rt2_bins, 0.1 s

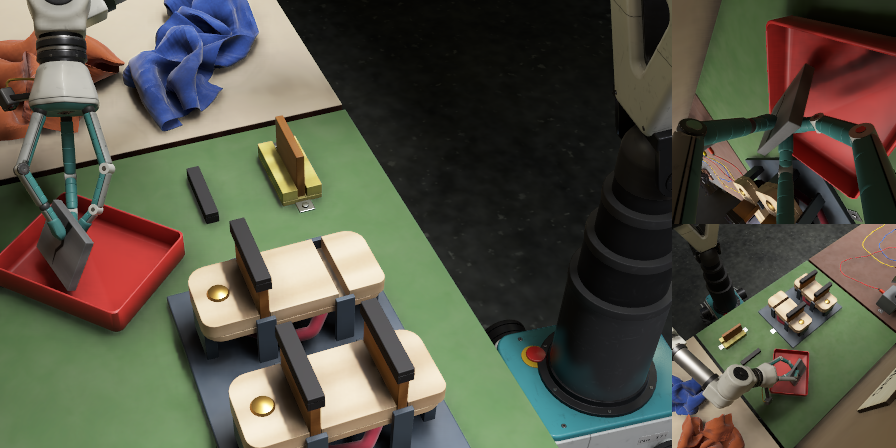R 786 -9 76, 11 71 -69, -84 -31 -45, 3, tips 0 -13 198, 5 4 197, -3 4 197. Camera 699 919 922, -18 -70 -69, -97 25 1

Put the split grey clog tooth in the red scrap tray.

0 128 128 125 128 128 128 163 128 128 128 129 127 128 128 128 128
